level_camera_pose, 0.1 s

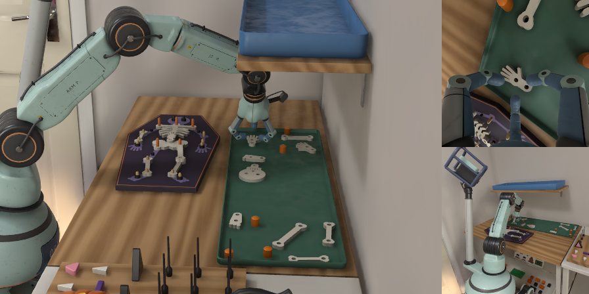R 96 717 1813, 2 91 41, -13 41 -90, 40, tips 0 -28 133, 24 14 133, -24 14 133. Base. Camera 745, 0 38 92, 100 -1 0
R524679703502591541487541410040t500500500i500500500m500500500 B500500500

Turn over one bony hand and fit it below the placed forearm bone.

R525679705501597526476525406046t500498500i502501500m498501500
